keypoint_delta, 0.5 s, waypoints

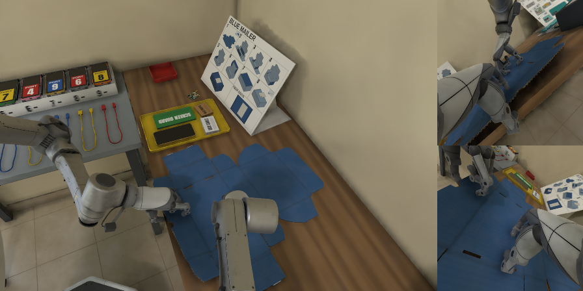R 35 792 426, 1 100 1, -34 -1 94, 23, tips 15 21 119, 18 74 120, 7 47 78, -10 44 70. L -131 784 431, 34 94 5, -93 34 -14, 37, tips 13 -10 122, 17 -80 123, 6 -47 80, -11 -44 71. Base. Camera 795, 0 74 68, 100 1 0

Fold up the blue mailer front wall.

R498519498500501498496500506t500501503i499505503m500500500r500500499 L527469520519493504481507498t504479499i500500500m500500499r500500500 B500500500
